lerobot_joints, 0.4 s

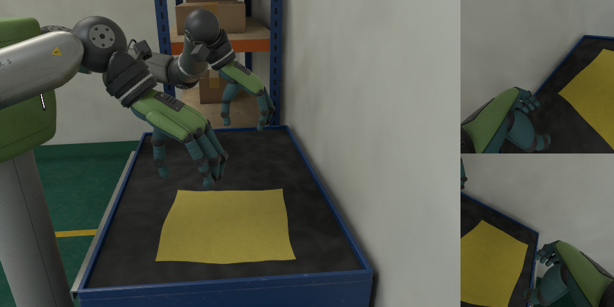R joints 91 42 -78 97 67 -75 46, 621 -158 1123, -1 2 -100, 98 18 -1, 61, tips 15 9 124, 21 84 126, 4 85 125, -12 85 122, -27 91 108. L joints 73 26 -54 93 42 -107 55, 616 140 1102, -12 6 -99, -98 -20 10, 60, tips 15 -9 124, 21 -84 126, 4 -84 125, -12 -84 122, -28 -91 108. Camera 869 -624 1388, -32 85 -41, 94 34 -3
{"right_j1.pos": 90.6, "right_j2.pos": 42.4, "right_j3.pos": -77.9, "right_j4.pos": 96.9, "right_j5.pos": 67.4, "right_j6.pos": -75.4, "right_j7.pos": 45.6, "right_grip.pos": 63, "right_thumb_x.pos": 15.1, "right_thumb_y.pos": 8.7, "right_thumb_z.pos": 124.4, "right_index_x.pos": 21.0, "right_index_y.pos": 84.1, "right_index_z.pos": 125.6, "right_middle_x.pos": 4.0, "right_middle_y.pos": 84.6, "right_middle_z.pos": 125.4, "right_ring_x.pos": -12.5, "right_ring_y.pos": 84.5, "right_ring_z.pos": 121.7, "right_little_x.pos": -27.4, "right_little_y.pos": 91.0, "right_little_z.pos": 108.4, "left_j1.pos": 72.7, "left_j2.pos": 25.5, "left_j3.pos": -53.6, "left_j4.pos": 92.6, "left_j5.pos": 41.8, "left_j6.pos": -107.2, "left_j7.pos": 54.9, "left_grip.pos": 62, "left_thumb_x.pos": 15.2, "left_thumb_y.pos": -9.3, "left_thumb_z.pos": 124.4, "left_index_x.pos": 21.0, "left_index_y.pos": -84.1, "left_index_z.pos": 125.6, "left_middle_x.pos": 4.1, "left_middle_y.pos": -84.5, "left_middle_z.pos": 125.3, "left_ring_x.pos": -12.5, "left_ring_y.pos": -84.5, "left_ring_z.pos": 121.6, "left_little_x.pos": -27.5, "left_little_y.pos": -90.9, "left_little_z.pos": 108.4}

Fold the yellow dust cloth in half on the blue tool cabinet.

{"right_j1.pos": 83.9, "right_j2.pos": 40.5, "right_j3.pos": -80.2, "right_j4.pos": 89.5, "right_j5.pos": 66.1, "right_j6.pos": -63.4, "right_j7.pos": 36.5, "right_grip.pos": 53, "right_thumb_x.pos": 15.1, "right_thumb_y.pos": 14.0, "right_thumb_z.pos": 124.5, "right_index_x.pos": 21.0, "right_index_y.pos": 79.1, "right_index_z.pos": 125.6, "right_middle_x.pos": 4.0, "right_middle_y.pos": 78.4, "right_middle_z.pos": 125.3, "right_ring_x.pos": -12.4, "right_ring_y.pos": 77.9, "right_ring_z.pos": 121.7, "right_little_x.pos": -27.6, "right_little_y.pos": 80.2, "right_little_z.pos": 109.1, "left_j1.pos": 65.2, "left_j2.pos": 21.4, "left_j3.pos": -57.2, "left_j4.pos": 98.8, "left_j5.pos": 32.5, "left_j6.pos": -106.0, "left_j7.pos": 69.6, "left_grip.pos": 52, "left_thumb_x.pos": 15.2, "left_thumb_y.pos": -14.5, "left_thumb_z.pos": 124.4, "left_index_x.pos": 21.0, "left_index_y.pos": -78.4, "left_index_z.pos": 125.4, "left_middle_x.pos": 4.1, "left_middle_y.pos": -78.7, "left_middle_z.pos": 125.1, "left_ring_x.pos": -12.5, "left_ring_y.pos": -78.0, "left_ring_z.pos": 121.6, "left_little_x.pos": -27.1, "left_little_y.pos": -80.2, "left_little_z.pos": 109.1}
